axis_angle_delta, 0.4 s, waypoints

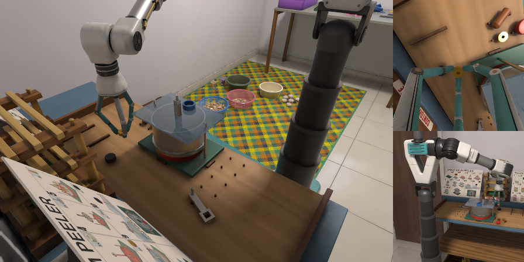R 547 -426 92, 1 0 -100, -63 78 -1, 22, tips 0 -18 198, 14 9 199, -15 8 199. Base. Camera 866 172 567, -60 -53 -60, -65 76 -2

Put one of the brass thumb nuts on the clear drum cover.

position: -1.1 4.3 11.0; rotation: 0.02 0.06 1.00 10.9; gripper: 0.7; thumb: 0.0 1.4 -0.5; index: -2.0 -1.1 -0.9; middle: 2.0 -1.0 -0.8
base: 0.0 0.0 0.0
